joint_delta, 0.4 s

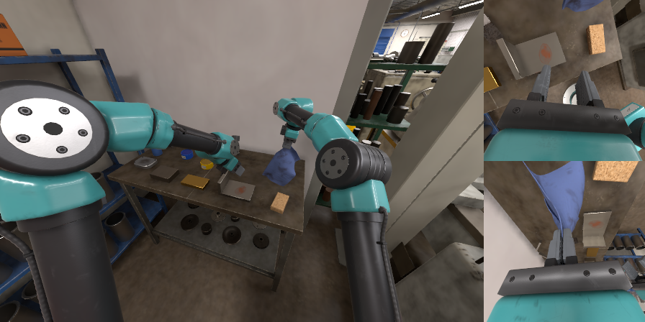R joints -20 50 50 -14 78 118, 779 -93 276, 12 13 -99, -99 13 -10, 3. L joints -18 20 111 -5 22 -21, 608 127 232, 44 -41 -80, -63 -78 5, 45. Camera 57 14 659, 81 13 -57, 16 -99 0

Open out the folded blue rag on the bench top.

R464517417461622499497 L518513478716473207493
